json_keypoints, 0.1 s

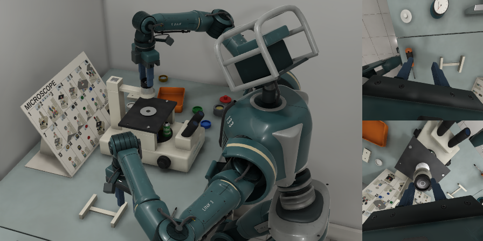R 470 -153 293, 2 0 -100, -78 62 -1, 41. L 333 318 176, 1 0 -100, 95 -30 0, 48. Base. Camera -154 1235 1161, 28 -78 -56, -94 -33 -1
{"right": {"points": [468.2, -153.9, 412.6, 494.1, -172.3, 293.0, 446.6, -134.4, 292.3]}, "left": {"points": [332.3, 317.6, 296.5, 365.4, 307.4, 176.6, 300.4, 327.9, 176.3]}, "base": [0.0, 0.0, 0.000]}

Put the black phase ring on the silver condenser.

{"right": {"points": [468.9, -154.2, 405.5, 490.9, -169.6, 285.8, 451.1, -137.8, 285.3]}, "left": {"points": [332.2, 317.6, 296.5, 365.4, 307.4, 176.6, 300.3, 327.9, 176.3]}}
